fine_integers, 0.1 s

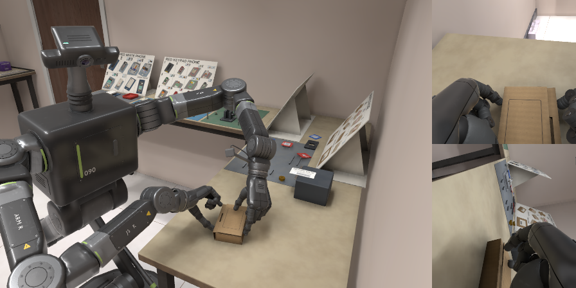R 393 172 38, 53 42 -74, -37 90 24, 51, tips 16 1 124, 15 92 125, 6 44 75, -10 40 66, -21 39 59. L 467 205 38, -32 -17 -93, -78 61 15, 57, tips 16 2 125, 15 -96 126, 6 -44 74, -10 -40 66, -21 -40 60. Base. Camera 859 -423 633, -56 71 -43, 79 62 0
39303,17220,3810,-3639,24275,4744,5140,1564,148,12449,1525,9174,12504,594,4401,7460,-954,4012,6630,-2123,3930,5927,46713,20536,3791,12413,-24789,143,5669,1578,184,12456,1526,-9599,12557,615,-4371,7450,-979,-4027,6629,-2116,-3954,5977,0,0,0

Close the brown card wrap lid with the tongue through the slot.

39388,17263,3821,-3670,24263,4735,5081,1382,190,12442,1521,9179,12501,595,4403,7471,-955,4014,6645,-2088,3938,5886,46549,20634,3171,12417,-24859,352,5339,1308,-79,12519,1533,-9588,12561,615,-4354,7496,-981,-4027,6639,-2089,-3962,5977,2,10,2
